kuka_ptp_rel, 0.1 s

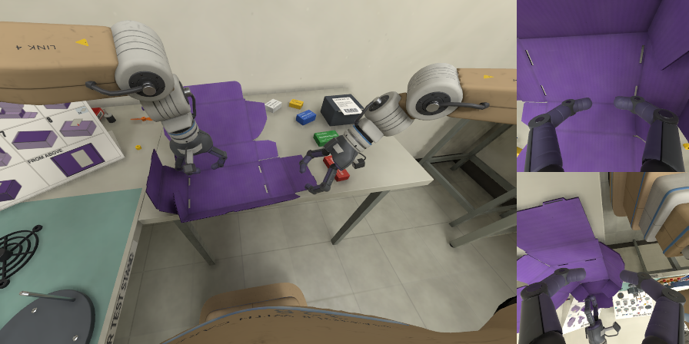R joints 105 52 -111 108 -43 27 -17, 387 -177 874, -4 64 -77, -99 11 13, 46, tips 0 -31 130, 0 31 131. L joints 111 5 -109 81 -68 15 82, 459 79 875, 12 -9 -99, -7 99 -10, 29, tips 0 23 130, 0 -23 130. Torso joints 414. Base. Head -9 50. Camera 106 -14 1277, 63 -9 -77, -15 -99 0

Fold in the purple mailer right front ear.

R: PTP_REL {A1 -0.11, A2 0.05, A3 0.00, A4 -0.06, A5 0.10, A6 0.04, A7 -0.12}
R: GRIP(45.5)
L: PTP_REL {A1 -2.08, A2 -1.75, A3 -1.39, A4 -1.22, A5 0.46, A6 -2.25, A7 0.31}
L: GRIP(29.0)
